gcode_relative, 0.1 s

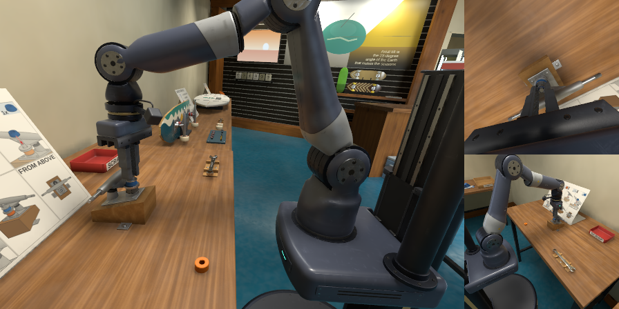R 539 59 108, 0 0 -100, 22 97 0, 13. Base. Camera 319 515 323, -1 -95 -33, -100 -2 7

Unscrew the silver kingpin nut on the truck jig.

G91 G1 X0.1 Y0.3 Z-0.5 A0.0 B0.0 C0.0 S28.4
